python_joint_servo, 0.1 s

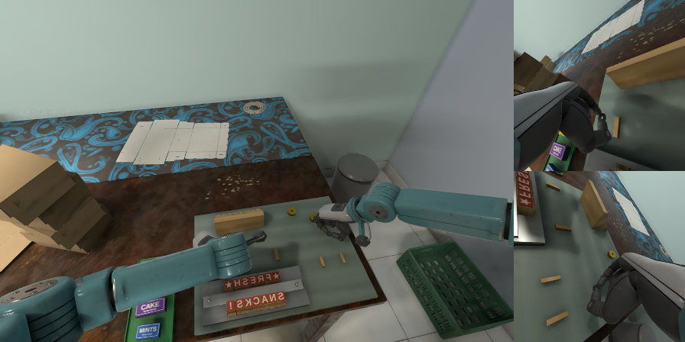R joints 53 57 -85 92 62 -33 5, 443 -287 789, -12 -9 -99, 79 59 -15, 5, tips 18 32 107, 18 59 108, 6 45 63. L joints 49 10 -86 88 12 -101 117, 423 50 801, 0 -1 -100, -77 -64 0, 5, tips 18 -32 107, 19 -60 108, 6 -45 65. Torso joints 364. Base. Camera 129 -14 1422, 69 -12 -72, -18 -98 0
right.servo_j([0.929, 0.996, -1.481, 1.599, 1.084, -0.574, 0.089])
right.gripper.move(0.005)
right.move_thumb(0.018, 0.032, 0.107)
right.move_index(0.018, 0.059, 0.108)
right.move_middle(0.006, 0.045, 0.063)
left.servo_j([0.847, 0.170, -1.506, 1.532, 0.205, -1.765, 2.045])
left.gripper.move(0.005)
left.move_thumb(0.018, -0.032, 0.107)
left.move_index(0.019, -0.060, 0.108)
left.move_middle(0.006, -0.045, 0.065)
torso.move(0.364)
base.move(0.000, 0.000, 0.000)

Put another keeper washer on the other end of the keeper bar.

right.servo_j([0.804, 0.975, -1.374, 1.818, 0.691, -0.811, 0.622])
right.gripper.move(0.000)
right.move_thumb(0.018, 0.036, 0.104)
right.move_index(0.019, 0.053, 0.105)
right.move_middle(0.007, 0.045, 0.063)
left.servo_j([0.819, 0.258, -1.578, 1.749, 0.161, -1.823, 2.043])
left.gripper.move(0.000)
left.move_thumb(0.018, -0.037, 0.104)
left.move_index(0.019, -0.055, 0.106)
left.move_middle(0.006, -0.044, 0.064)
torso.move(0.363)
